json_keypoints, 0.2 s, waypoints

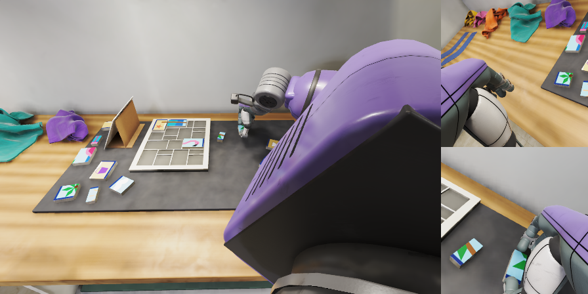R 352 -555 46, 15 7 -99, 53 -85 2, 24, tips 16 20 107, 16 73 108, 6 44 66, -10 41 59. L 484 -31 206, 0 0 -100, -100 0 0, 96, tips 15 12 123, 21 -106 124, 4 -106 125, -13 -107 122. Base. Head -61 40. Camera 158 -74 404, 38 -67 -64, -87 -49 0
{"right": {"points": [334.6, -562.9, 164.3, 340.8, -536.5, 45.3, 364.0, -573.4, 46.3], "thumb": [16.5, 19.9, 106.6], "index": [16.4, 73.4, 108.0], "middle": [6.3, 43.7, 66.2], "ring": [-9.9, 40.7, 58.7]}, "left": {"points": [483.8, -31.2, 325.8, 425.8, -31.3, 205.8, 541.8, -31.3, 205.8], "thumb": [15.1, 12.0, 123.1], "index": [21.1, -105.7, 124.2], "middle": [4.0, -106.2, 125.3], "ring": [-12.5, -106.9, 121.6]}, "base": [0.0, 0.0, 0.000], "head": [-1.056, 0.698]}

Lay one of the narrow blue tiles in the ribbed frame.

{"right": {"points": [368.5, -560.7, 165.1, 372.2, -537.9, 46.5, 394.5, -555.5, 47.2], "thumb": [16.6, 23.2, 105.9], "index": [16.8, 68.7, 106.7], "middle": [6.3, 43.7, 64.7], "ring": [-9.9, 41.4, 58.1]}, "left": {"points": [483.8, -31.3, 325.8, 425.8, -31.3, 205.8, 541.8, -31.4, 205.8]}, "base": [0.0, 0.2, 0.000]}
